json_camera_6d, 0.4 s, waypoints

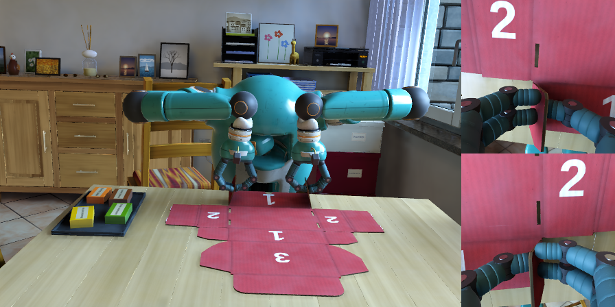R 5 101 1173, -12 95 29, -99 -11 -4, 0, tips 0 -10 129, 12 5 129, -12 6 131. L 210 105 1177, 5 95 29, -100 5 1, 0, tips 0 10 129, 12 -5 129, -12 -7 131. Base. Camera 422, 3 -97 -24
{"right": {"position": [0.005, 0.101, 1.173], "rotation": [0.010, 0.298, -0.955, -0.993, -0.109, -0.044], "gripper": 0.000, "thumb": [0.000, -0.010, 0.129], "index": [0.012, 0.005, 0.129], "middle": [-0.012, 0.006, 0.131]}, "left": {"position": [0.210, 0.105, 1.177], "rotation": [0.001, 0.294, -0.956, -0.999, 0.046, 0.013], "gripper": 0.000, "thumb": [0.000, 0.010, 0.129], "index": [0.012, -0.005, 0.129], "middle": [-0.012, -0.007, 0.131]}, "base": [0.000, 0.000, 0.000]}

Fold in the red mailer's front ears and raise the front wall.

{"right": {"position": [-0.005, 0.109, 1.159], "rotation": [-0.001, 0.463, -0.886, -0.999, -0.038, -0.019], "gripper": 0.000, "thumb": [0.000, 0.004, 0.121], "index": [0.012, -0.007, 0.122], "middle": [-0.012, -0.008, 0.121]}, "left": {"position": [0.221, 0.115, 1.163], "rotation": [-0.002, 0.459, -0.888, -1.000, -0.026, -0.011], "gripper": 0.000, "thumb": [0.000, -0.004, 0.119], "index": [0.012, 0.007, 0.122], "middle": [-0.012, 0.006, 0.122]}, "base": [0.000, 0.000, 0.000]}
